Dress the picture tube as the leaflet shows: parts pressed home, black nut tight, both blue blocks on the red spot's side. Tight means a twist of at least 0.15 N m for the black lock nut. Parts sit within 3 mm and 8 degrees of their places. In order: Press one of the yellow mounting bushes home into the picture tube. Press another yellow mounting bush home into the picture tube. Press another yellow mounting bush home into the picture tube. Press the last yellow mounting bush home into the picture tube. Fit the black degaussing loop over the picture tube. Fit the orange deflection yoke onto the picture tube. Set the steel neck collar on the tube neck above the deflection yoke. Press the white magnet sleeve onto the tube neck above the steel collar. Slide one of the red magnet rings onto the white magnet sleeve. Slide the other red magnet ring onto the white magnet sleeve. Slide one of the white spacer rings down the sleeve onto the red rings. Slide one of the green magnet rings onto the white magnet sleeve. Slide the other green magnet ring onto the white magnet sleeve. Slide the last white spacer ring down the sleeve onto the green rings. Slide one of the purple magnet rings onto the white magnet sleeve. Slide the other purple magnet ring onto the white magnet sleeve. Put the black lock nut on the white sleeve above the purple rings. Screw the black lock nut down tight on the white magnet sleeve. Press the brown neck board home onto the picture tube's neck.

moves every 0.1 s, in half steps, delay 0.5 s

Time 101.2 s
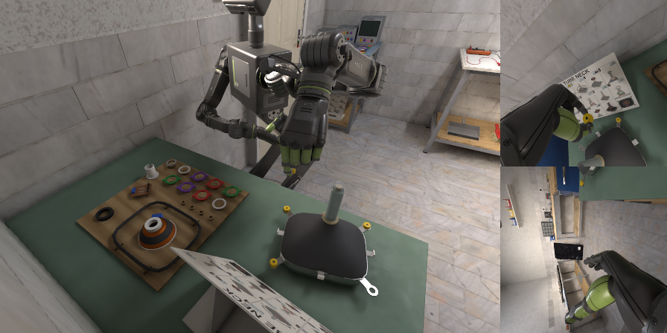C538 R541619466586466539551560438096t515488623i521606624m504606625r487607622l472604602e443632522 L531574342500600500534500594008t516471624i516441625m506455563r489457556l478458551e591555418

hold
hold
hold
hold
hold
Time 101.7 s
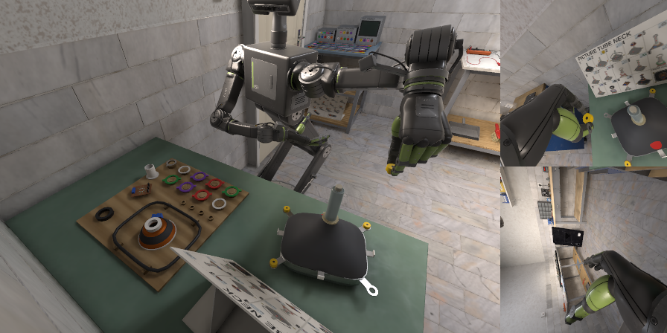C538 R561619467580466549559559445096t515488623i521606624m504606625r487607622l472604602e454632512 L566574342499600500523500597008t516471624i516441625m506455563r489457556l478458551e612555423

hold
hold
hold
L498526486500506500500
L502558470500512500500
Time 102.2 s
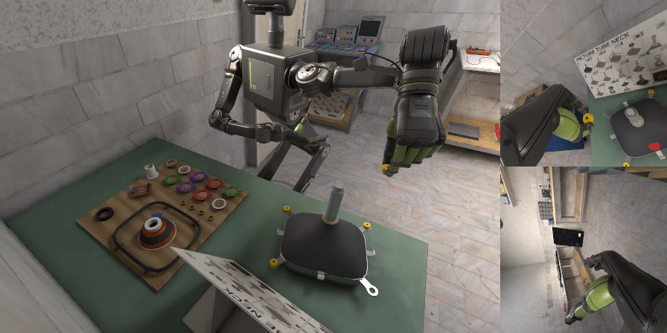C538 R561619466580466549559560445096t515488623i521606624m504606625r487607622l472604602e455632511 L565574342500600500523500597008t516471624i516441625m506455563r489457556l478458551e612555423

L508586457500516500500
L513604449500518500500
L515614450500518500500
L517612452498514502500
L517614452498512502500
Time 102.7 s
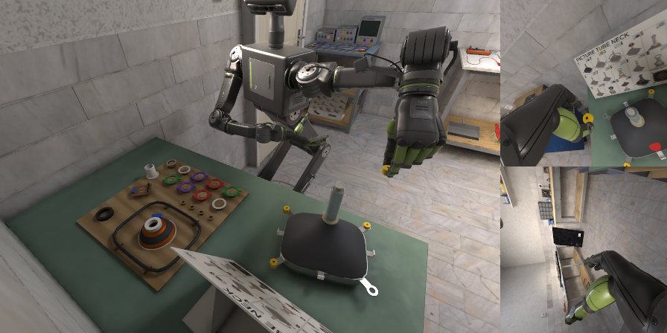C538 R561619466580466549559559445096t515488623i521606624m504606625r487607622l472604602e455632511 L565580339500600500527500596008t516471624i516441625m506455563r489457556l478458551e612556422

L515614454500510500500t500485495
L508614455500506500500
L502610460498504500500
L494590471
L488562484
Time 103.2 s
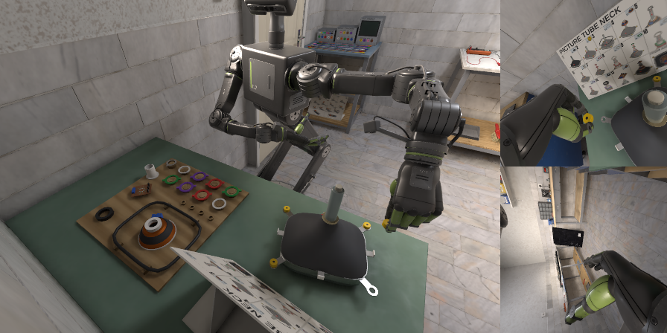C538 R561619466580466549559559445096t515488623i521606624m504606625r487607622l472604602e455632512 L570611325499600500541500591008t516471624i516441625m506455563r489457556l478458551e609563417

L490530497
hold
L499496504
Lt502485496
L498498502
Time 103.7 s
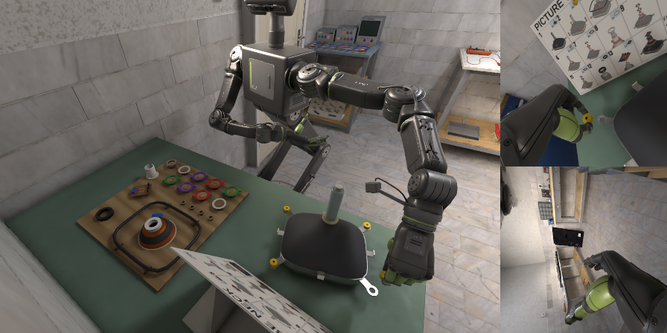C538 R561619466580466549559560445096t515488623i521606624m504606625r487607622l472604602e455632512 L571638315499600500545500589008t514471624i516441625m506455563r489457556l478458551e599571407

L493510505
L491522509
L493526507
L495526505
L497522504
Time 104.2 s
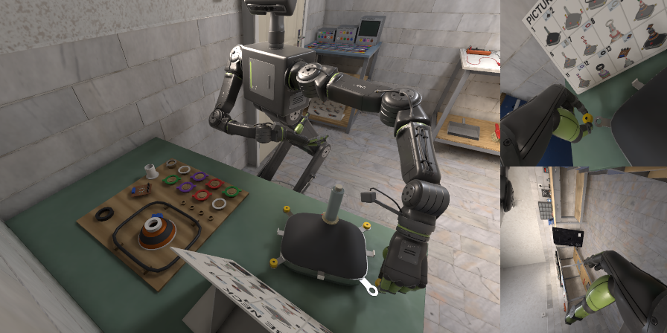C538 R561619466580466549559559445096t515488623i521606624m504606625r487607622l472604602e455632512 L570640315500600500545500590008t514471624i516441625m506455563r489457556l478458551e599571407

L498516502
L500508502
hold
L497496504
L497496504
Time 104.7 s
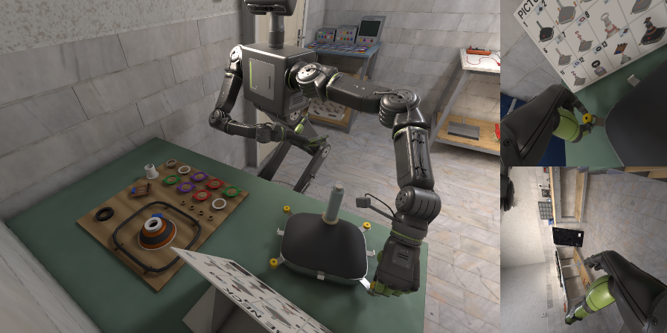C538 R561619466580466549559559445096t515488623i521606624m504606625r487607622l472604602e455632512 L569647316500600500545500589008t514471624i516441625m506455563r489457556l478458551e598573406

Lt502489497i501510497
Lt501496499i501504499
Lt500501500i500499500
L501484504t500503500i500497500
L505474511t500505500i500495500
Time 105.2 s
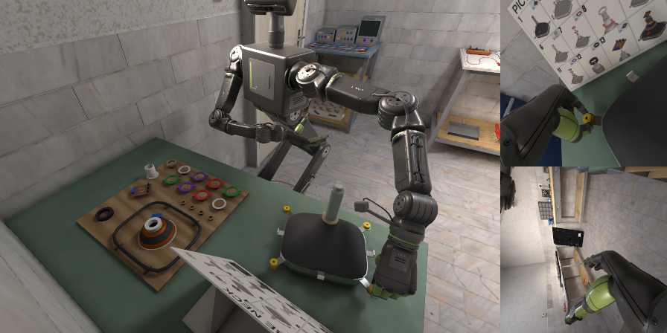C538 R561619466580466549559559445096t515488623i521606624m504606625r487607622l472604602e455632512 L569648316500600500545500589008t515471624i516441625m506455563r489457556l478458551e597573406

L511478526t500505500i499492500m500500502r500502504l501501504
L513492534t500501500i499495500m500501507r500501503l500501503
L511504526m500500506r500502506l501502506
L502514512m500500503r500501504l500500503
L499520506m500500502r500500504l500500503
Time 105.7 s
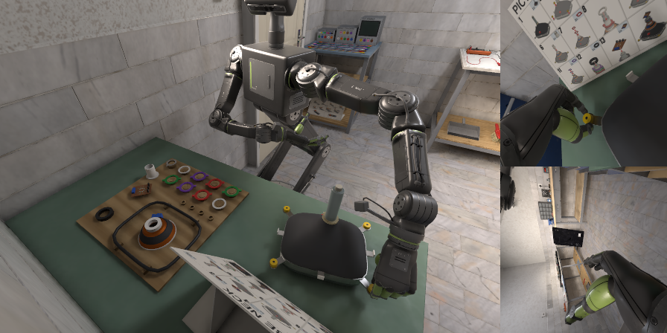C538 R561619466580466549559559445096t515488623i521606624m504606625r487607622l472604602e455632512 L570646316500600500545500589013t515474624i516437626m506455563r489457556l478458551e599572407

L501528506m500500502r500500502l500500502
L501530506m500500502r500500502
Lm500500502r500500502
Lm500500502r500500502l501500501
Lm500500502
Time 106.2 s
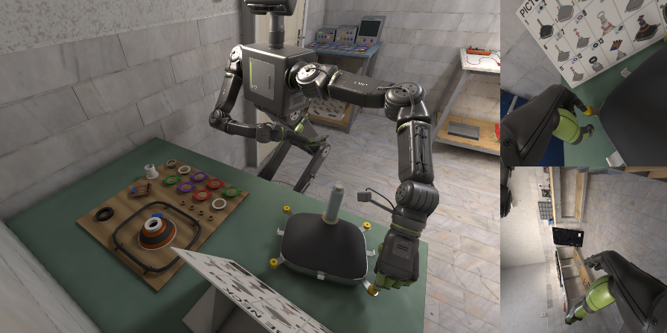C538 R561619467580466549559559445096t515488623i521606624m504606625r487607622l472604602e455632512 L572646321499600498544502590016t515475624i515432625m506456569r490459562l478460557e602569410

Lm500500502r500501501
L501530508m500500502l500501501
L501534510i500499501
hold
L501532508
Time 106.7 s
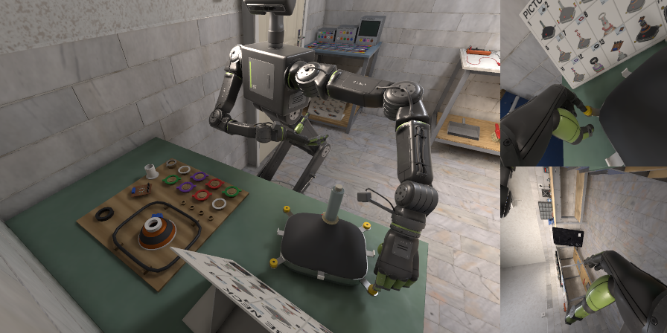C538 R561619467580466549559559445096t515488623i521606624m504606625r487607622l472604602e455632511 L572646321498600497544504590016t515475624i515432625m506457572r490459565l478460559e602569410

L499520506
L497508504509502493500
L498500502
L496492499
L488490486
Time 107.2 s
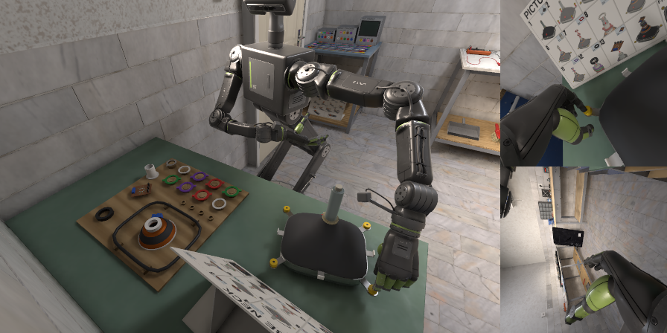C538 R561619467580466549559559445096t515488623i521606624m504606625r487607622l472604602e455632511 L572646321497600496544505590016t515475624i515432625m506457574r490460566l478461560e602569410

L480494473
L483510479
L491522491
L498516500
hold
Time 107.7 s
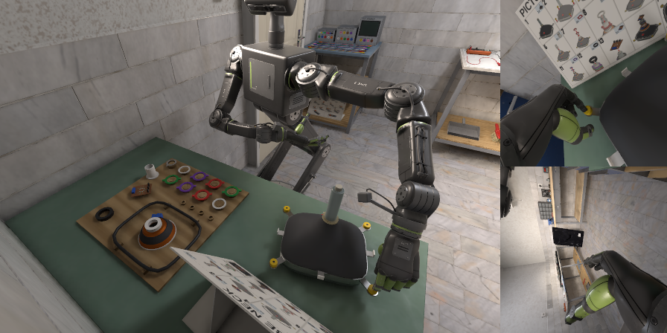C538 R561619466580466549559560445096t515488623i521606624m504606625r487607622l472604602e455632511 L572645319500600500545500590016t515475624i515431626m506457574r490460566l478461560e601570409

hold
hold
hold
hold
Lt500496500i500507499
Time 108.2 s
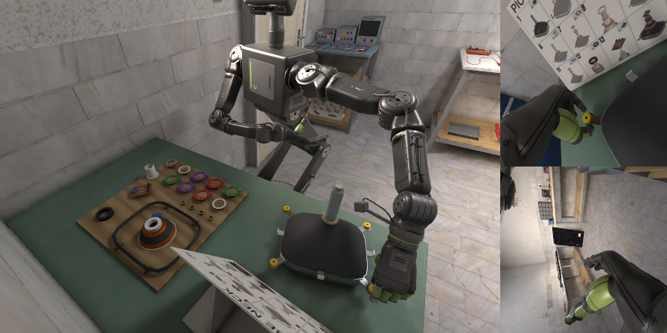C538 R561619466580466549559559445096t515488623i521606624m504606625r487607622l472604602e455632512 L569649316500600500545500589016t515475624i515431626m506457574r490460566l478461560e597573406

hold
L497498504t500496500i500506500
Lt500496500i500504500
Lt500496500i500499500
Lt500499500i500503499
Lt500495499i501508498m500500499r500500498l501499498
Lt501491497i502513496m500500497r500500497
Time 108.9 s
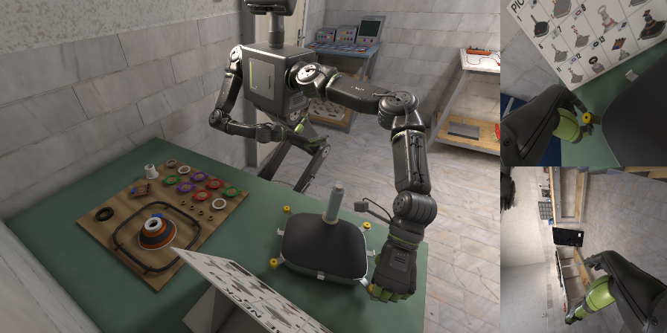C538 R561619466580466549559559445096t515488623i521606624m504606625r487607622l472604602e455632512 L569649316500600500545500590010t515472624i515437625m506457574r490460566l478461560e597573406

Lt501490497l501499497
Lt501489497i502512496m500500497r500500497
Lm500500497r500500497l501500498
Lm500500497r500500497l500500498
L499494504m500500497r500500497l500500498
L499492504
L499490504m500500497r500499497l500499498
hold
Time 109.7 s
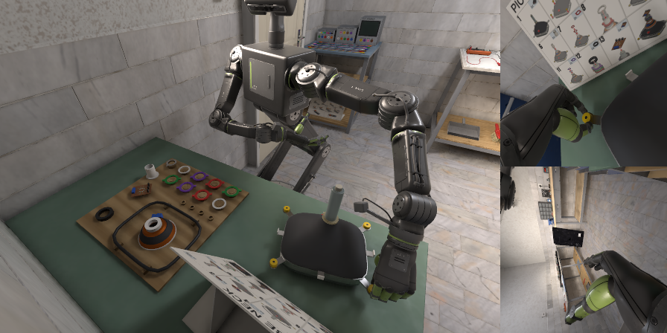C538 R561619466580466549559559445096t515488623i521606624m504606625r487607622l472604602e455632512 L569649316500600500545500590007t515470624i515439625m507456571r490460563l479460557e597573406

Lm500500497r500499498l500499498
hold
hold
Lt501495499i501506499
L497494504t500499500i500501500m500500501l500500501
